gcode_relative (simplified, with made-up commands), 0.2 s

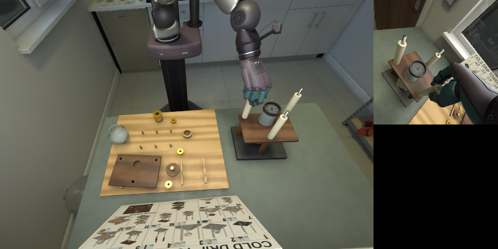R 569 305 244, -2 -2 -100, 94 34 -3, 14, tips 15 30 125, 21 60 126, 5 59 125, -10 40 66, -22 39 60. Base. Camera 955 91 662, -58 -2 -82, 4 100 -5

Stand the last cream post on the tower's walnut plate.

G91 G1 X-0.2 Y-0.7 Z-3.1 A0.0 B0.0 C0.0 S0.0
